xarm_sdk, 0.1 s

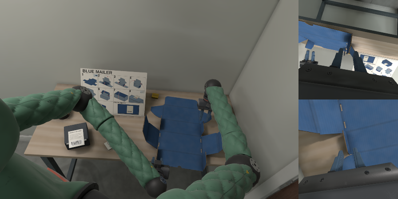R 867 -375 932, -33 -8 -94, -23 97 0, 28. L 522 -202 917, 79 19 -58, -24 97 -1, 30. Base. Camera 65 -262 1882, 64 19 -75, 35 -93 7
right.set_servo_cartesian([867.0, -374.9, 932.4, -179.9, -19.9, -166.5])
right.set_gripper_position(216)
left.set_servo_cartesian([522.1, -202.2, 917.0, -179.5, 54.2, -165.9])
left.set_gripper_position(228)
base.move(0.0, 0.0, 0.0)

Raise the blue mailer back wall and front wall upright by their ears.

right.set_servo_cartesian([870.0, -375.3, 930.6, -179.7, -20.1, -166.4])
left.set_servo_cartesian([520.2, -202.4, 914.2, -179.4, 54.7, -165.8])
base.move(0.1, 0.0, 0.0)
